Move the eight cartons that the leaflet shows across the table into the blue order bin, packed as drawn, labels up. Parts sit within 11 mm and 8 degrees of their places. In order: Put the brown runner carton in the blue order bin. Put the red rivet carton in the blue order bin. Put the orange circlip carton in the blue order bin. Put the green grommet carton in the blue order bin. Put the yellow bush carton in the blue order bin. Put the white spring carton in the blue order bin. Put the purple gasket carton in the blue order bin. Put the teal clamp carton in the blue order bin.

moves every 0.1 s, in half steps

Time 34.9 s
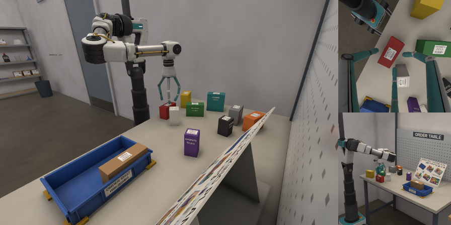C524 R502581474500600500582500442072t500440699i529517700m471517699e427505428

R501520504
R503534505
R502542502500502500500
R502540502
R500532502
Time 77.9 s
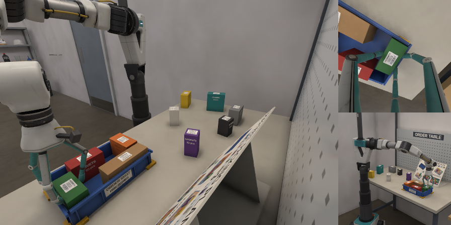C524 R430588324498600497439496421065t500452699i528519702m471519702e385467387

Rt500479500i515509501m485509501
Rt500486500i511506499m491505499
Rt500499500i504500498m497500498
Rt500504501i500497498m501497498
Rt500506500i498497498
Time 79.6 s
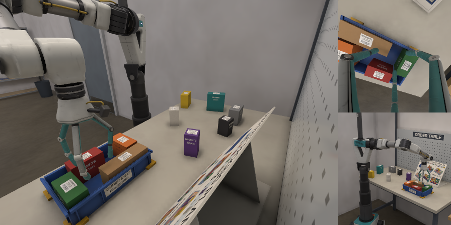C524 R446578338499600497431496428087t500440699i538523700m462522699e384461388

R613486608502524498500e534504475
R613490610502524500500e541512470
R609490611500524500500e545516468
R606492615500524500500e552518465
R602492616500526498500e554520465
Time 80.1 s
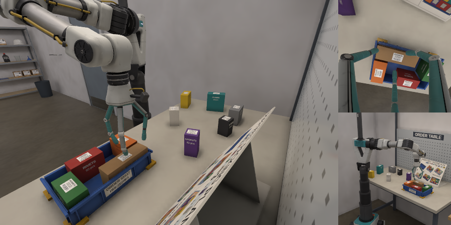C524 R468577360498600497420497440087t500440699i538523700m462522699e392462382

R599494620502526498500e558526464
R595494621502526498500
R593494625502524500500
R590494627500524500500
R588494630500524500500
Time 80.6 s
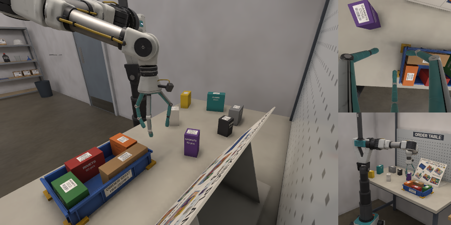C524 R487576384498600498411498455087t500440699i538523700m462522699e405468375

R581494633500526500500
R577494635500526500500
R573496636500524498500
R571494638500524498500
R566494641500524498500
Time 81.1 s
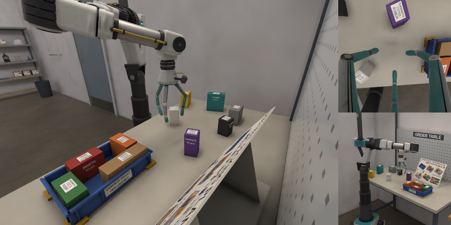C524 R502575410499600498405498470087t500440699i538523700m462522699e428477369

R564494643500526498500e636548494
R559494644500526500500e645542501
R555494646500524500500
R551494647500524500500
R547494648500524498500
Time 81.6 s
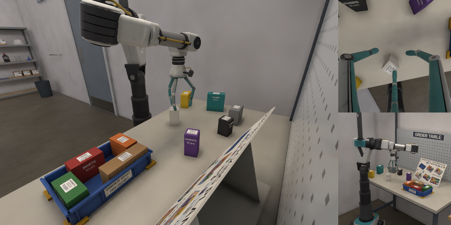C524 R514575439499600498401498487087t500440699i538523700m462522699e459487370

R542494650500524498500
R538494651502524498500
R534494653502526498500e642544576
R530496652502526498500e637542587
R526496653500526498500e633538597
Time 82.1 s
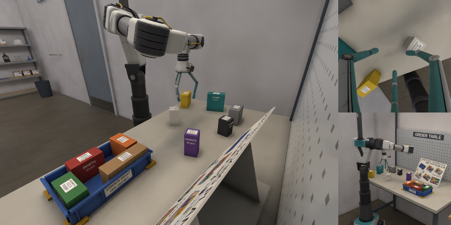C524 R522574468499600499400499504087t500440699i538523700m462522699e490497384

R523496655500524498500
R520496655500524498500
R515496656500524500500
R511498655502524498500
R510498653502524498500
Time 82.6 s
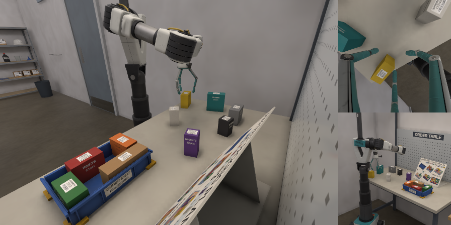C524 R525574499500600499402500521087t500440699i538523700m462522699e514505409

R505502642502522498500
R501504628500520498500
R499508599500516498500
R500510571500512498500
R500508540
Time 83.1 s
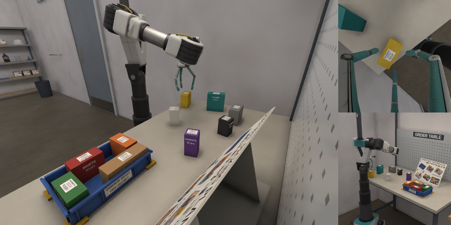C524 R526575520500600499405501532087t500440699i538523700m462522699e525510431

R497504520
hold
hold
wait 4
R495500503
hold
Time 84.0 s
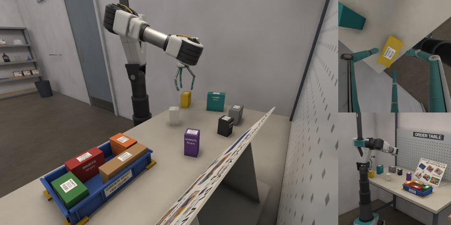C524 R526576521501600500406501533087t500440699i538523700m462522699e525511433

hold
R498500502
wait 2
R500506500
R502514498
R502526498
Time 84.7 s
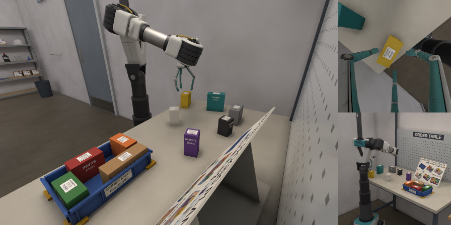C524 R526577521501600500406501533087t500440699i538523700m462522699e525512433

R502534498500500502500
R500536500
R500534500
R500528502
R500522502
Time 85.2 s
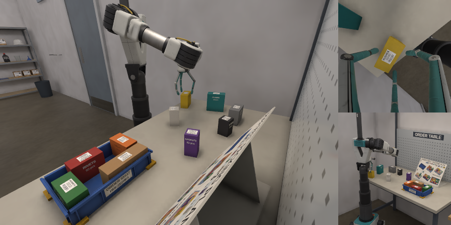C524 R526584520499600500406500533087t500440699i538523700m462522699e523515432

hold
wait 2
R498500502
hold
hold
Rt500516501i488493501m512493501
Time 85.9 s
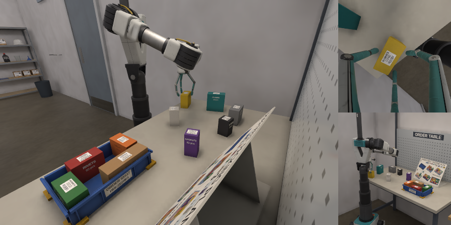C524 R526586520500600500406500533087t500440699i538523700m462522699e522515432

Rt500516500i489493501m511493501
Ri489493501m511493501
Rt500508499i488493500m512493500
Rt500509499i488493499m512493499
Rt500512499i487492498m513492498
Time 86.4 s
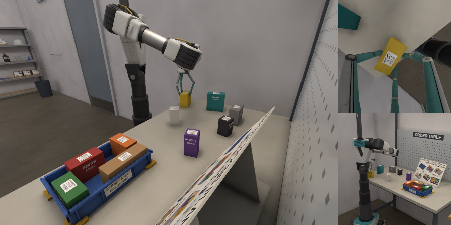C524 R526586520500600500406500533054t500452699i522514701m478514701e522515432

Rt500515499i487489497m513490497
Rt500517499i487487496m512488497
Rt500518498i491488496m509489497
Rt500520498i494489497m505490498
Ri496490498m503490498
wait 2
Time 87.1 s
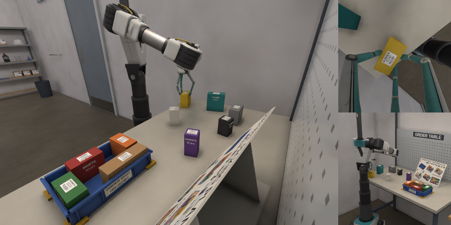C524 R526586520500600500406500533048t500452700i517513701m483513701e522515432

R497486504
R498470502
R499444496
R500422486500502498500
R501406464
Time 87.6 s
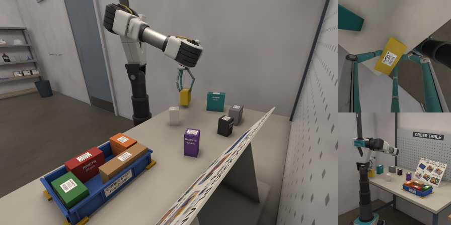C524 R526577519500600500406500533048t500453700i517513701m483513701e523513431

R500400445500504500500
R500410433498504500500
R500428429498506500500
R499450439
R499466453
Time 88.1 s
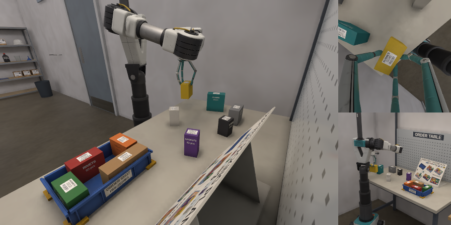C524 R527563506500600500407500536048t500453700i517513701m483513701e522504420

R498480473
hold
hold
hold
R498484490e494484483
R496474475500502500500e491458464
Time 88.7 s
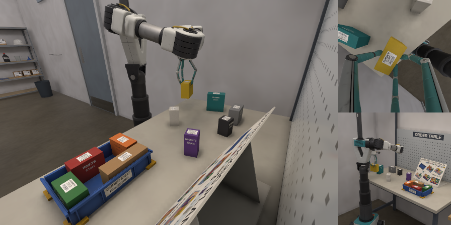C524 R527561503500600500407500536048t500453700i517513701m483513701e520503417

R494466443500504500500e474440431
R493466414500506500500e451444408
R487470385500506500500e420456385
R481476366500506500500e395468377
R477482357500508500500e373472372
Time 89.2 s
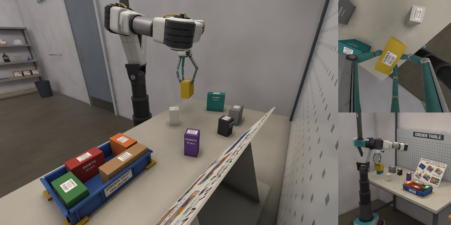C524 R526556486500600500408500540048t500453700i517513701m483513701e510493399

R471488352498508500500e358474378
R467490354498508500500e345470384
R461492355498506500500
R457494356498506500500
R450496357498508502500
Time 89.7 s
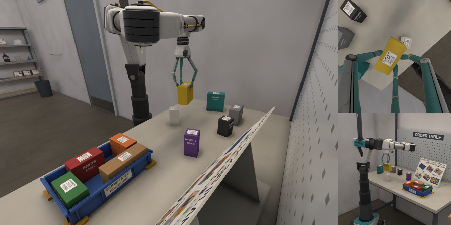C524 R520555456500600500410500544048t500453700i517513701m483513701e481488377

R446496361498508502500
R440496362498508500500
R433496365498508500500
R429496366498508500500
R422496369498508500500
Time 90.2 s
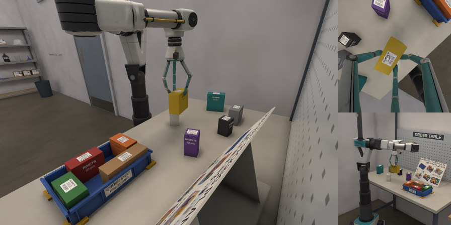C524 R508555428500600500413499549048t500453700i517513701m483513701e444480368

R418498373
R413498376498508500500
R409496379500508500500
R404496383500508500500
R398496386498508500500e353440565
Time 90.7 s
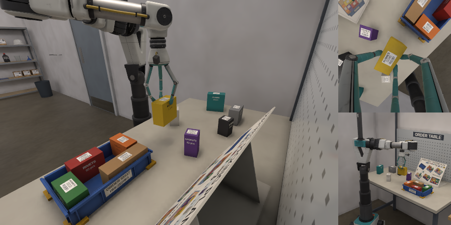C524 R491556402499600501415499553048t500453700i517513701m483513701e410468373

R393496391498508500500e366446571
R390496395498508500500e376454575
R386498398498508500500
R383500404
R378500407498506500500
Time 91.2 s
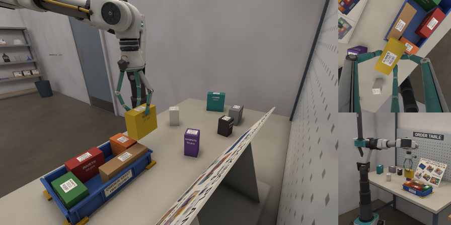C524 R470556380499600500418499557048t500453700i517513701m483513701e385458387

R377502413500508500500e425474572
R382504422e438484564
R395506432498506500500e450496553
R419508450498504502500
R442510465498504502500
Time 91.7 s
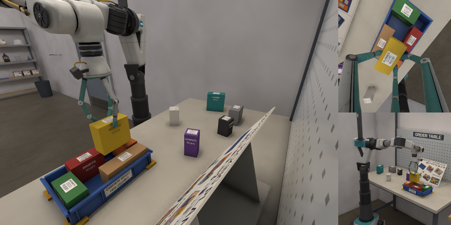C524 R448558364499600500421499561048t500453700i517513701m483513701e372454400

R468506483
hold
hold
hold
R502496502
hold
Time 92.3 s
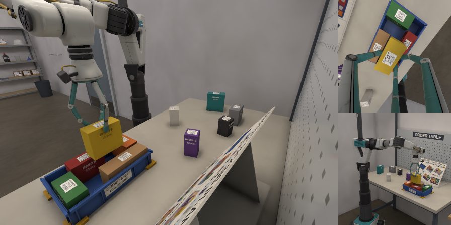C524 R443560362498600500421499562048t500453700i517513701m483513701e371454402

hold
hold
R504494503
R506494503500500498500
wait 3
R502498500502500500500
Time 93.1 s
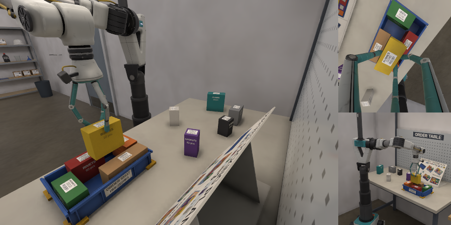C524 R444560362499600500421499562048t500453700i517513701m483513701e371454401

R502504498502498502500
R502512498
R500520500
R502530502
R502542502
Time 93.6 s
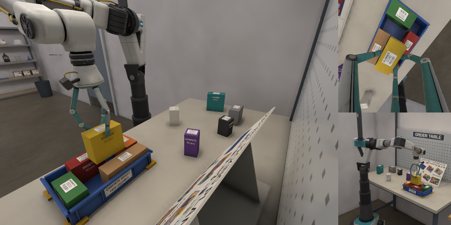C524 R444564361498600501421497561048t500453700i517513701m483513701e373455399

R502556502e515524478
R502564500e520528475
R500566502e518528476
R500564502e522526475
R499556504
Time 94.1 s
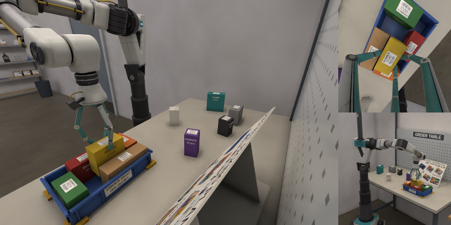C524 R444577361498600502421497561048t500453700i517513701m483513701e376459395

R501546504
R502534502
R502522502
R501512504
hold
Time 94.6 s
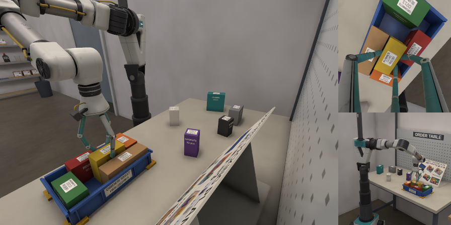C524 R444584361498600501421497561048t500453700i517513701m483513701e378461392

hold
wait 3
Rt500479499i512507500m488507500
hold
Rt500479499i512507500m488507500
R500500502t500493500i512506500m489506500
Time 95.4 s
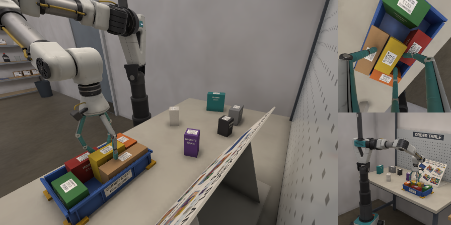C524 R444584361498600501421498561078t500433699i528520701m472519701e378461393

Rt500504500i505501499m495501499
Rt500507500i502499499m498499499
Rt500507500
Ri499498499
hold
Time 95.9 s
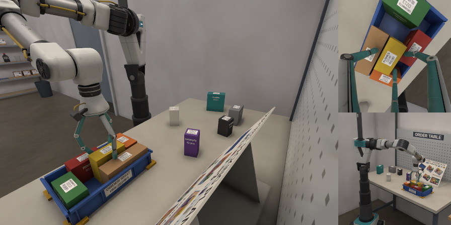C524 R444584361498600501421498561078t500439699i532519699m467520700e378461392

Rt500501500
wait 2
R502482502
R505466505
R520452517500496500500
R538450532500488500500e502498498
R558458547502470500500e514504486
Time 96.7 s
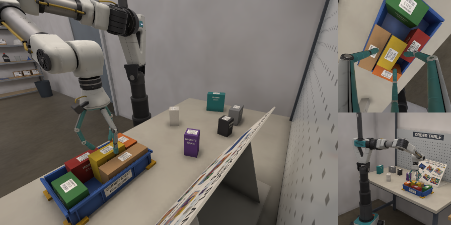C524 R446579363498600501420498560078t500439699i532519699m467520700e378459394

R574470558502454500500e526510474
R585480569502438500500e540516463
R592484578502430500500
R593488584500424500500
R592490588500422500500
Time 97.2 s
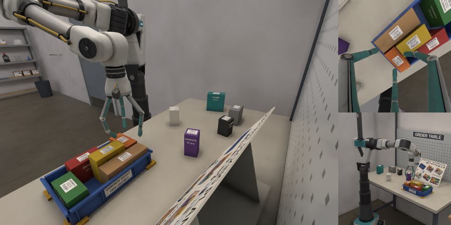C524 R462574376497600501403497524078t500439699i532519699m467520700e385461387

R589494592502422500500
R587494596502422500500
R587496598502424498500
R582496601502422498500
R580498603502422498500
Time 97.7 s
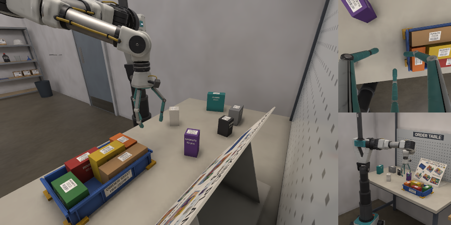C524 R479574394497600500404498471078t500439699i532519699m467520700e401466377

R576498604500422498500
R573500606500424498500
R571498608500424498500
R566500611502422498500
R564500613502422498500
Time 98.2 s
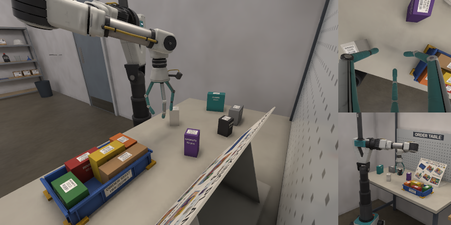C524 R494574415498600499433498426078t500439699i532519699m467520700e424476369

R560502614502422498500e631542489
R556502613500424498500
R551504609500428498500
R544506600500434498500
R532510582500446498500
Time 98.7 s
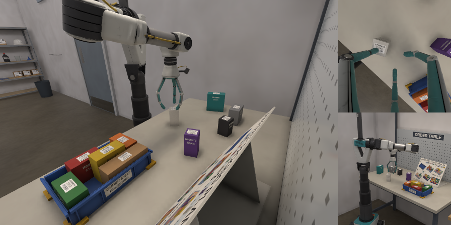C524 R505575436499600499478499402078t500439699i532519699m467520700e452485369

R521510560500460498500
R511508536
hold
R499500508502496500500
hold
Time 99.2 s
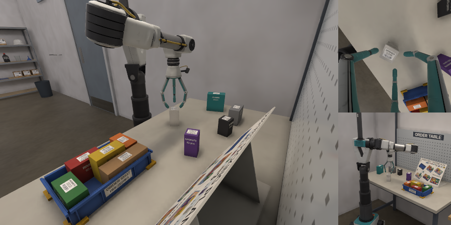C524 R508577444500600500496500400078t500439699i532519699m467520700e462488371

hold
R500498502500500500500
R500504502
R497514504
R495528505500500498500
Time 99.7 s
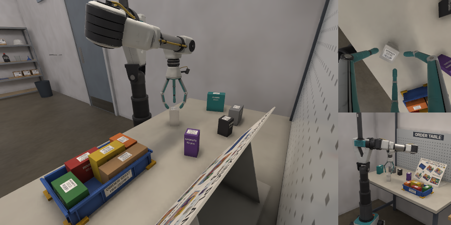C524 R508578444500600500496500400078t500439699i532519699m467520700e462488371

R495538505
R497542504
R498536502
R500526502
hold
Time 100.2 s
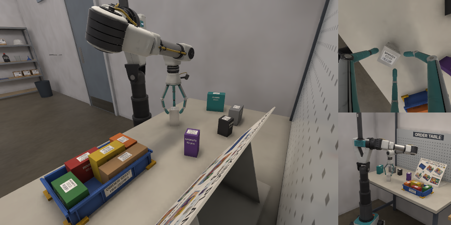C524 R508585444500600500496500400078t500439699i532519699m467520700e462491371

hold
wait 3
R497498504
R495498503
hold
hold
